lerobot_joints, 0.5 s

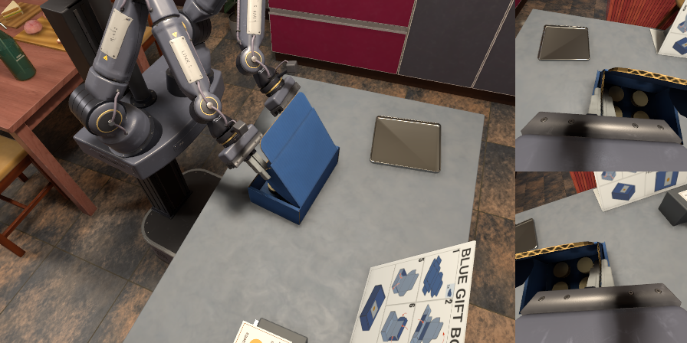R joints -72 61 -68 125 -40 -19 81, 505 -113 1006, 72 -5 -69, -13 -99 -6, 2. L joints 3 38 27 124 -121 48 123, 512 101 1005, 72 1 -69, 7 -100 6, 2. Torso joints 584. Base. Camera 830 -576 1759, -37 48 -79, 86 50 -10
{"right_j1.pos": -71.5, "right_j2.pos": 61.4, "right_j3.pos": -67.8, "right_j4.pos": 125.0, "right_j5.pos": -39.8, "right_j6.pos": -18.9, "right_j7.pos": 81.5, "right_grip.pos": 2, "left_j1.pos": 2.6, "left_j2.pos": 38.2, "left_j3.pos": 27.3, "left_j4.pos": 123.5, "left_j5.pos": -121.1, "left_j6.pos": 47.9, "left_j7.pos": 122.6, "left_grip.pos": 2, "t1.pos": 583.6, "forward.pos": 0.0, "left.pos": 0.0, "turn_left.pos": 0.0}

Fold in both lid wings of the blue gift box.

{"right_j1.pos": -77.8, "right_j2.pos": 91.2, "right_j3.pos": -67.9, "right_j4.pos": 133.8, "right_j5.pos": -3.7, "right_j6.pos": -43.2, "right_j7.pos": 77.9, "right_grip.pos": 0, "left_j1.pos": 5.3, "left_j2.pos": 53.0, "left_j3.pos": 25.4, "left_j4.pos": 132.4, "left_j5.pos": -151.9, "left_j6.pos": 75.2, "left_j7.pos": 145.4, "left_grip.pos": 0, "t1.pos": 584.4, "forward.pos": -0.1, "left.pos": -0.1, "turn_left.pos": 0.0}
